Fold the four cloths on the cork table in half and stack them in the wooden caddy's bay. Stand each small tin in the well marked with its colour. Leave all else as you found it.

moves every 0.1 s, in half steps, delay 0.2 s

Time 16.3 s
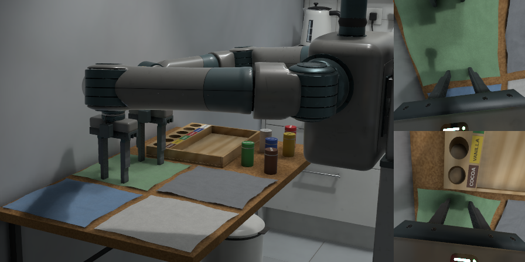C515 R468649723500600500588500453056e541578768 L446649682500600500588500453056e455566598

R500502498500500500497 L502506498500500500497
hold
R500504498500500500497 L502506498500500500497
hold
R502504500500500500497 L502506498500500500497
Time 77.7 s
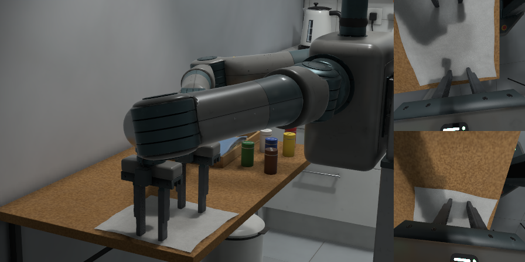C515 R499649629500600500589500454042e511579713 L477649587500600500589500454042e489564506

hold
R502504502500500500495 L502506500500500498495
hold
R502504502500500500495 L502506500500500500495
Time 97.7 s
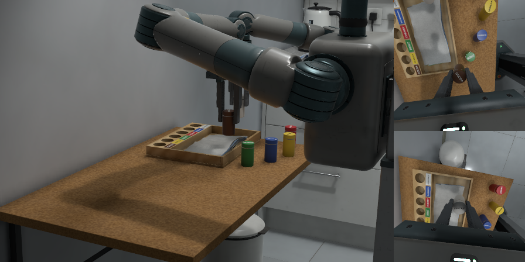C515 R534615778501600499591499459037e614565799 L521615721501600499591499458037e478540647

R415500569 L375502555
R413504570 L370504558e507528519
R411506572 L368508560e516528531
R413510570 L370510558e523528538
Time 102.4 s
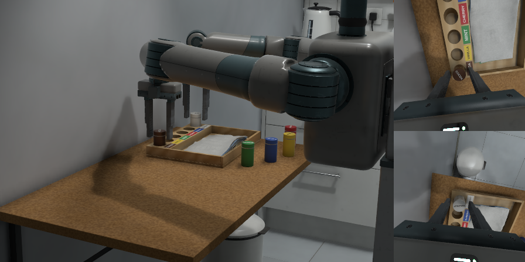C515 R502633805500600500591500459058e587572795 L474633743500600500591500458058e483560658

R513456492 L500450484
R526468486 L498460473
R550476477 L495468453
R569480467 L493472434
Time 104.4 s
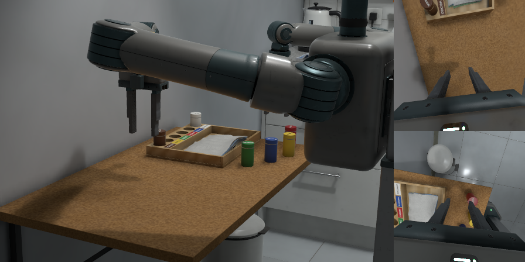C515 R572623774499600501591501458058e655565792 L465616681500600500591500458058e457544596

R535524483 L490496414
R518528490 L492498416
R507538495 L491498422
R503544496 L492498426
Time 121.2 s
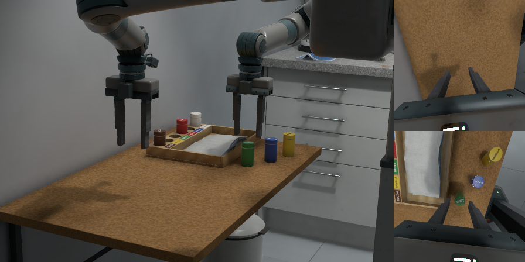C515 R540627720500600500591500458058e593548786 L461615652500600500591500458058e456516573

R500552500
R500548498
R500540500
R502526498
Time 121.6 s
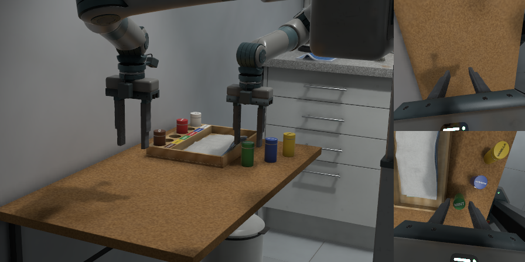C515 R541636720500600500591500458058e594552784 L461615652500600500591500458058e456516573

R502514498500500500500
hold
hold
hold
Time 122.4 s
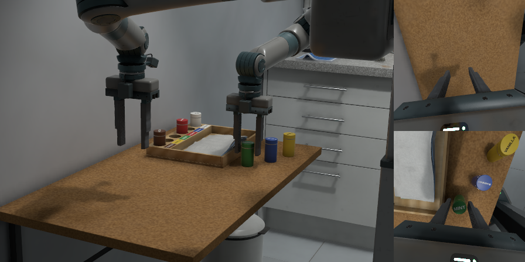C515 R541640720500600500591500458052e594553783 L461615652500600500591500458058e456516573

R500498498500500500494
hold
R500498498500500500494
hold
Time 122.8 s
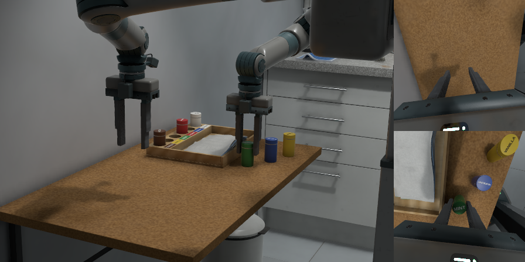C515 R541640720500600500591500458041e594553783 L461615652500600500591500458058e456516573

R502498500500500500494
hold
R502498500500500500494
R502498498
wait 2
R500482498
R500464498
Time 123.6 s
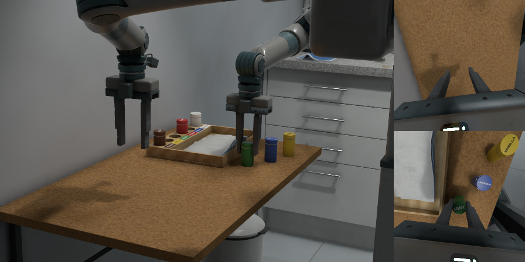C515 R541640720500600500591500458037e594553783 L461615652500600500591500458058e456516573

R500446500
R500434500
R500428500
R500426500
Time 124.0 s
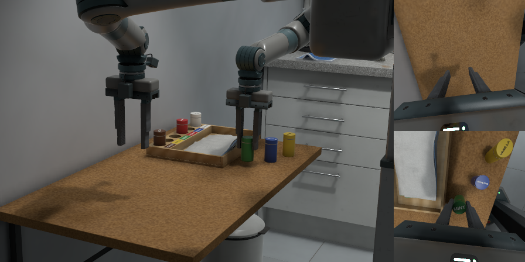C515 R541634720500600500591500458037e594550785 L461615652500600500591500458058e456516573

R500434500
R498442502
R491454509e486470510
R482464516
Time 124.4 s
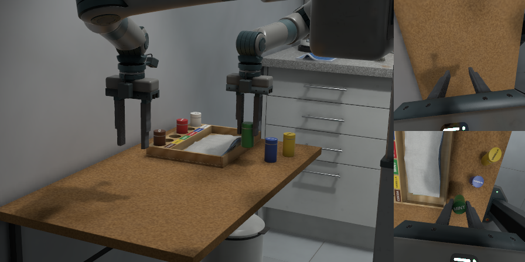C515 R540623721500600500591500458037e592546787 L461615652500600500591500458058e456516573

R468472528
R452476540
R436478553
R424480562
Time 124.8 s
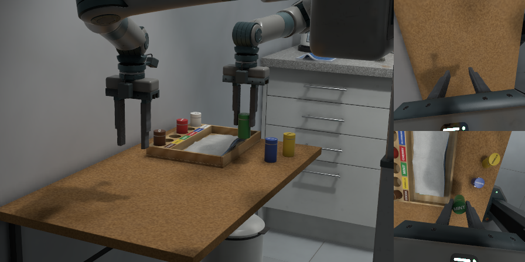C515 R536618724501600500591499458037e591541788 L461615652500600500591500458058e456516573

R417482569502500502500
R415484571
R415486571
R417490569
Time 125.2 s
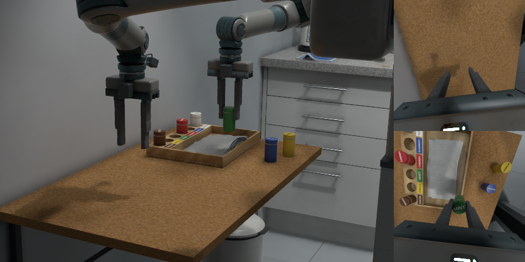C515 R523616735501600500591499458037e588537789 L461615652500600500591500458058e456516573

R420494567
R420498567
R415500569
R413504572e450490485
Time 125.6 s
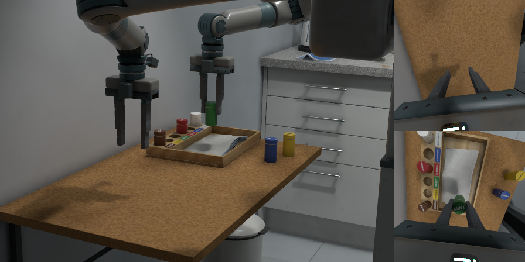C515 R510615746500600500591500459037e583535788 L461615652500600500591500458058e456516573

R413506572
R415508573
R420510567
R431512561
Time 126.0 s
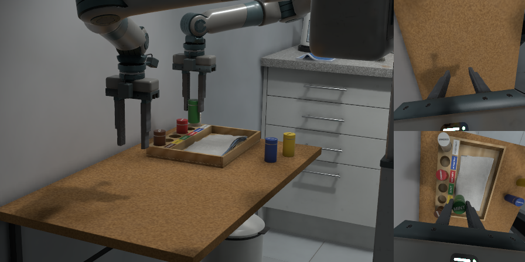C515 R496616758500600500591499458037e576534786 L461615652500600500591500458058e456516573

R445514547
R461516535
R475522519
R488528510
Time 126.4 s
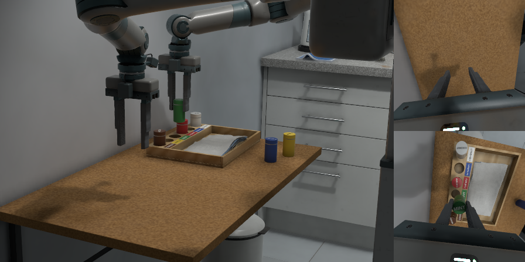C515 R487618766500600500591500458037e569535783 L461615652500600500591500458058e456516573

R495538503
R500544500
R502544500
R502538500
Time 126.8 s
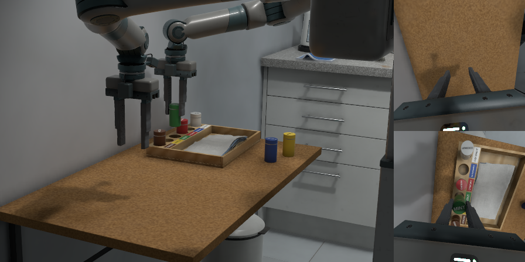C515 R485624768500600500591500458037e567537781 L461615652500600500591500458058e456516573

R502524498
hold
hold
hold
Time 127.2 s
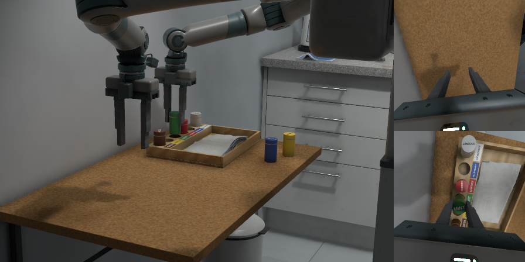C515 R485629768500600500591500458037e567540780 L461615652500600500591500458058e456516573

hold
R500502498
R500506498
R502514498
R502518500
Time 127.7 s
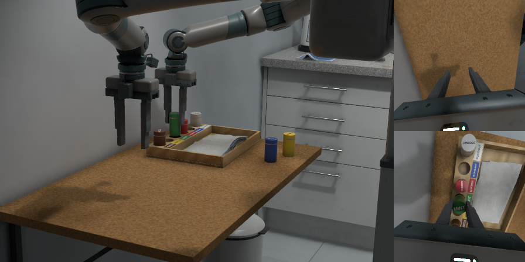C515 R485630768500600500591500458037e567540779 L461615652500600500591500458058e456516573

R502524500
R502526500
R502526500
R502526498e488508488
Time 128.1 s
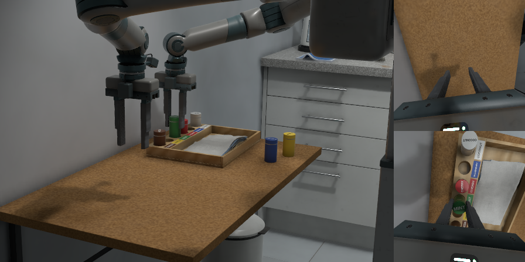C515 R485634768500600500591500458037e566542778 L461615652500600500591500458058e456516573

R502520498
R502516498
hold
hold
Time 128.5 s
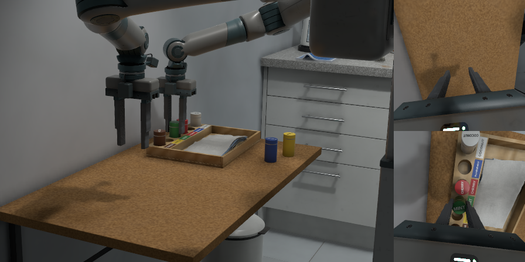C515 R485638768500600500591500458037e566543777 L461615652500600500591500458058e456516573

hold
R502500498500500500521
hold
hold
hold
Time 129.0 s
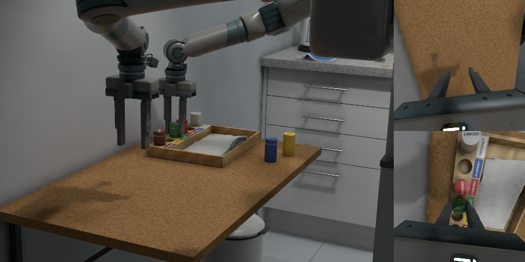C515 R485638768500600500591500458056e566543777 L461615652500600500591500458058e456516573

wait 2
R502494500
R502480500
R502462500
R502444498
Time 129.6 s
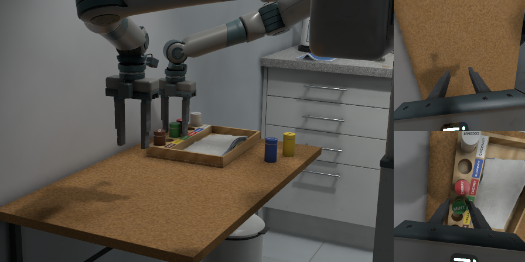C515 R485638768500600500591500458058e566543777 L461615652500600500591500458058e456516573

R502436498
R504436499
R505442497
R513456492
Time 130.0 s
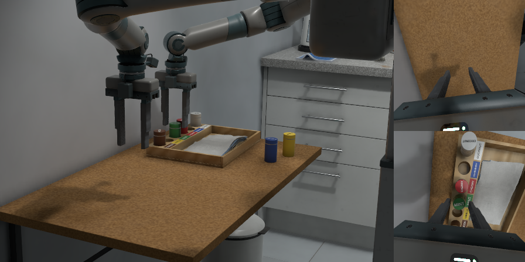C515 R485629768500600500591501458058e567539780 L461615652500600500591500458058e456516573

R526468486
R548478478
R569482467
R591486458
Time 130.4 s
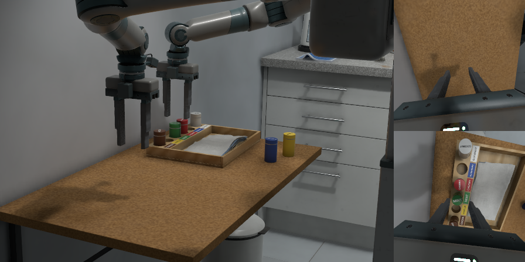C515 R488623766500600500591501458058e570537782 L461615652500600500591500458058e456516573

R604486450e570494532
R615490446e574494531
R621492443e575494529
R619494442
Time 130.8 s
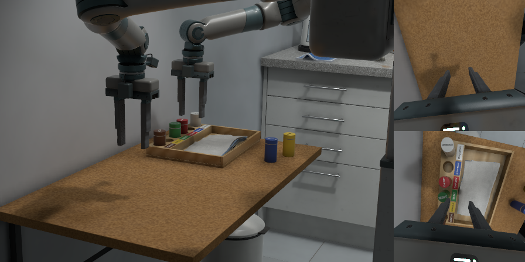C515 R500621760499600501591501458058e578536786 L461615652500600500591500458058e456516573

R617494444
R615498446
R615500448498500498500
R617502444
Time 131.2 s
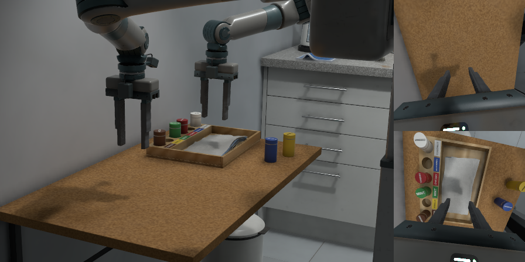C515 R521621750499600501591501458058e594536791 L461615652500600500591500458058e456516573

R621506443
R622508441
R621512443
R611514445
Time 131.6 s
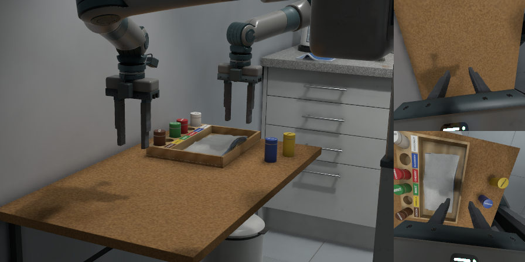C515 R539622742500600500591501458058e605537793 L461615652500600500591500458058e456516573

R598514451
R576516462
R557518472e523508497
R535524483e510508497
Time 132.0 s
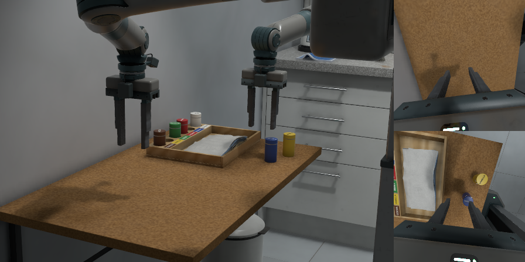C515 R554624735500600500591500458058e612538793 L461615652500600500591500458058e456516573

R518530490
R509538495
R504544499
R502548498
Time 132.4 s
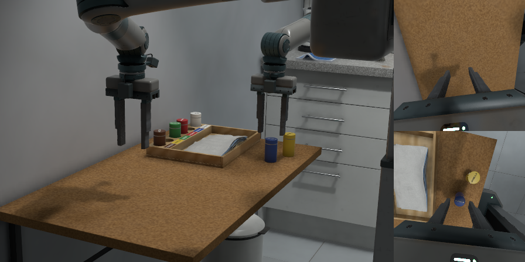C515 R559629732500600500591500458058e615540792 L461615652500600500591500458058e456516573

R502550498
R502546498
R500538498
R500524498
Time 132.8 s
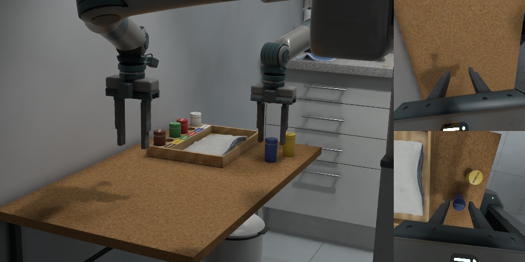C515 R559637732500600500591500458058e615544791 L461615652500600500591500458058e456516573

hold
hold
hold
hold
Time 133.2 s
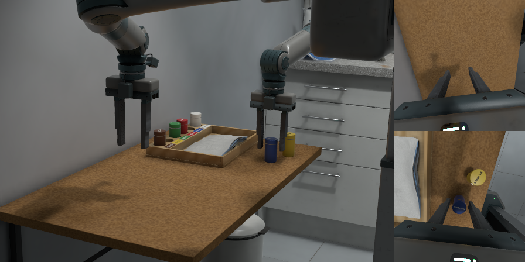C515 R559640732500600500591500458058e615545790 L461615652500600500591500458058e456516573

R502500498500500500494
hold
R502498498500500500494
hold
R500498500500500500494
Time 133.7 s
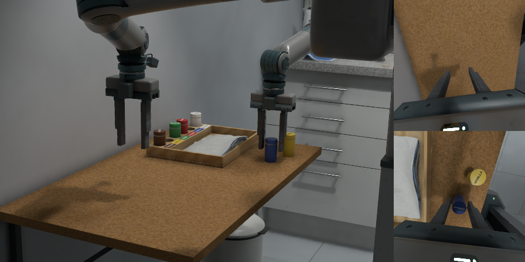C515 R559640732500600500591500458047e615545790 L461615652500600500591500458058e456516573

R500498500
R500498500500500500494
hold
R500498498502500500494
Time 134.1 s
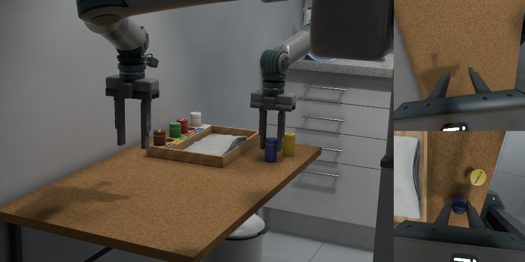C515 R559640732500600500591500458037e615545790 L461615652500600500591500458058e456516573

hold
R502498498500500500494
R502498498
hold
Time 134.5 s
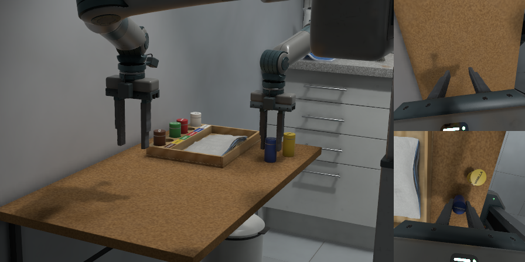C515 R559640732500600500591500458037e615546790 L461615652500600500591500458058e456516573

hold
R500482498
R500466498
R500446498
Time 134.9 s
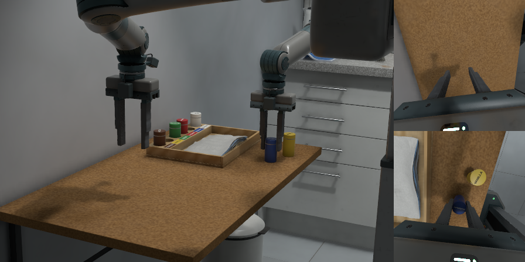C515 R559640732500600500591499458037e615545790 L461615652500600500591500458058e456516573

R500434500
R500428500
R498426502
R500434502
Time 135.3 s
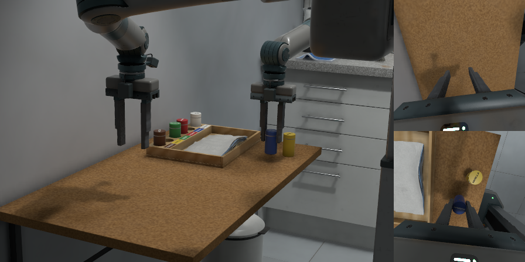C515 R559631732500600500591500458037e616541792 L461615652500600500591500458058e456516573

R498442502
R491456509
R479464517
R461472535
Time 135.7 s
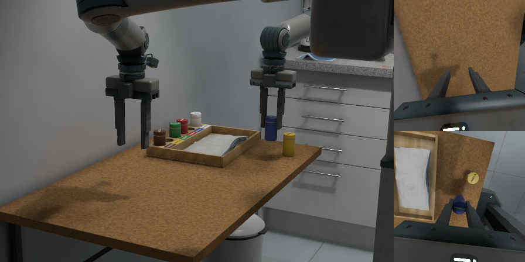C515 R558621733500600500591500458037e616537793 L461615652500600500591500458058e456516573

R444476553e482470510
R428478568e477468509
R416480579
R407482588502500502500
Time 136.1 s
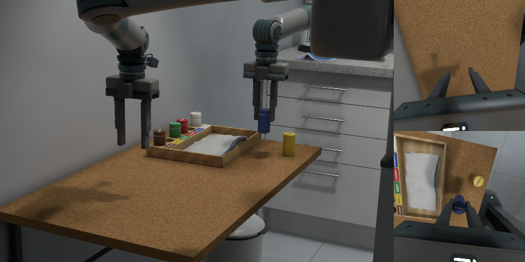C515 R551617740501600500591499459037e613533795 L461615652500600500591500458058e456516573

R400484591
R400486591
R405490587
R407494586
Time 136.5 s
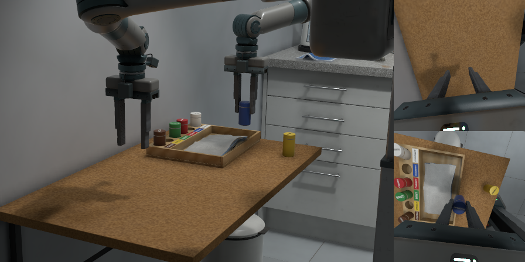C515 R536615754500600500591499459037e608530795 L461615652500600500591500458058e456516573

R409498586
R404500589
R402502591e427498488
R400506593
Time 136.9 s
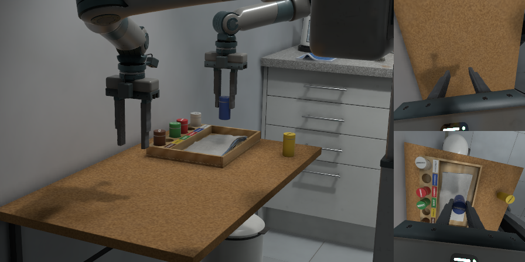C515 R521615768500600500591499459037e600530794 L461615652500600500591500458058e456516573

R402506593
R409510584
R419510575
R437514558
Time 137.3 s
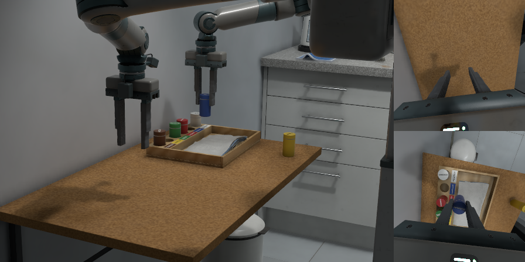C515 R506616783500600499591499459037e588530792 L461615652500600500591500458058e456516573

R456516542
R474522527
R488528512
R495538505
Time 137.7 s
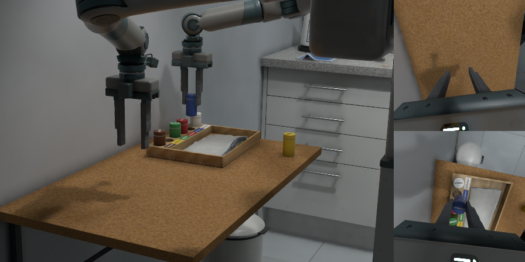C515 R497619791500600500591500458037e580532789 L461615652500600500591500458058e456516573

R498544500
R500544500
R500538500
R500524498
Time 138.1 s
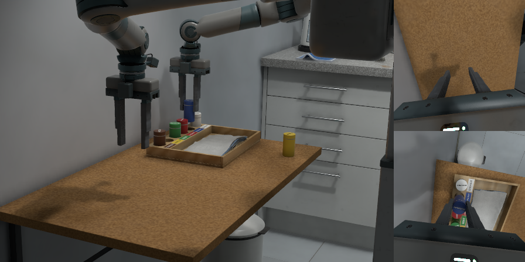C515 R496626792500600500591500459037e578535787 L461615652500600500591500458058e456516573

hold
hold
hold
hold
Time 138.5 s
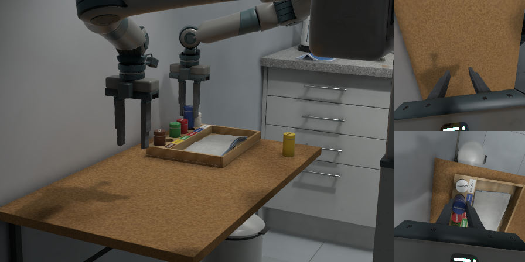C515 R496629792500600500591500459037e578537786 L461615652500600500591500458058e456516573

R502502498
R502506498
R502512498
R500518498
R501522496
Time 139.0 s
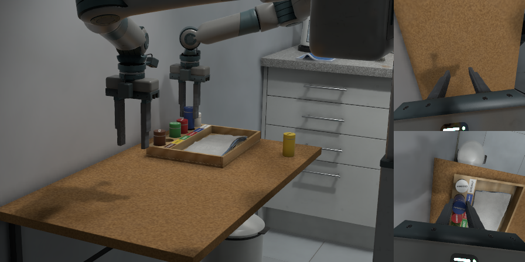C515 R496630792500600500591500459037e578537786 L461615652500600500591500458058e456516573

R501526496
R503526496
R502526498e483508490
R502520498e485508490
